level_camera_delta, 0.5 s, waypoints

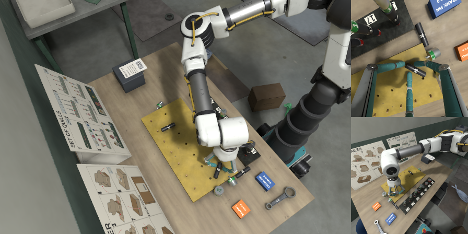R 138 908 304, 0 100 1, -39 1 -92, 28, tips 0 -21 200, 17 10 200, -17 10 200. Base. Camera 946, -3 87 50, 100 4 0

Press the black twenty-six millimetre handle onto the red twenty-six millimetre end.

R500511500500500500499t500502500i499500500m501499500 B500500500
